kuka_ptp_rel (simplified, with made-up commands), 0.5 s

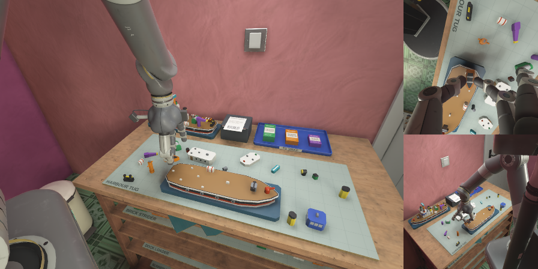R joints 1 24 30 121 -31 47 -15, 459 193 110, -2 -1 -100, 71 70 -2, 15, tips 0 -22 176, 30 104 172, 0 16 178, -30 100 175. Torso joints 701. Base. Camera 191 -269 505, 56 64 -53, 73 -68 -5

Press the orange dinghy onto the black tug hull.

PTP_REL {A1 2.91, A2 -1.69, A3 -4.62, A4 5.98, A5 3.99, A6 -5.78, A7 9.68}
GRIP(0.2)
SET_index({index_x 0.0, index_y -5.0, index_z 2.0})
SET_ring({ring_x 0.0, ring_y -3.8, ring_z 0.8})
